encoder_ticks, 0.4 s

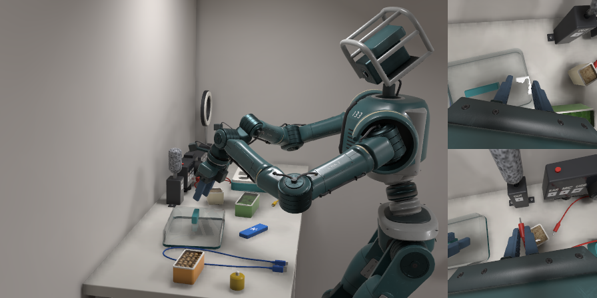R joints 67 9 -64 88 -146 91 58, 577 14 115, 58 7 -81, 10 -100 -1, 11. L joints 63 37 -54 93 -121 86 24, 580 181 94, 39 -15 -91, -34 -94 1, 40. Torso joints 406. Base. Camera 226 1821 666, 17 -95 -25, -98 -18 2
2811,2151,1324,3051,382,3087,2706,11,2763,2469,1435,3101,668,3025,2322,40,406,0,0,2048

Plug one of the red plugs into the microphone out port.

2851,2110,1238,2910,394,3007,2777,0,2765,2469,1436,3101,669,3027,2322,40,405,0,0,2048
